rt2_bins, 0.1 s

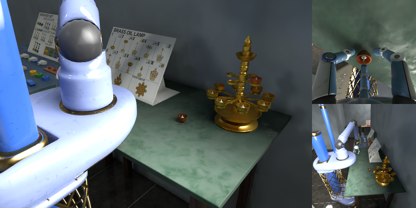R 220 352 22, -17 -13 -98, 27 -96 8, 50, tips 0 -33 147, 29 17 146, -28 16 146. Base. Camera -351 -556 500, 71 55 -44, 61 -79 0

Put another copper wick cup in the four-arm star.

0 128 128 128 128 128 128 175 128 132 128 125 126 128 131 126 128 128 128 128
